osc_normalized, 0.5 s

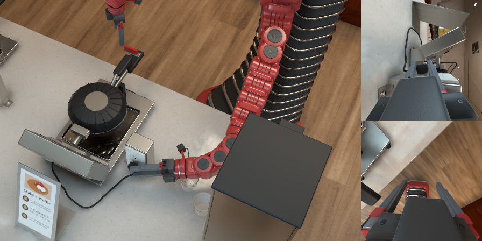R 641 -51 979, 0 0 -100, -3 -100 0, 80. L 740 519 947, 92 -34 -21, 20 -7 98, 29. Camera 893 1288 2493, -20 -50 -84, -95 32 3

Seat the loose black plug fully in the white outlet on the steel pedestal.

[0.000, -0.001, 0.000, 0.000, 0.000, 0.000, -1.00, -0.023, -0.029, -0.002, 0.000, -0.002, -0.033, 1.00]
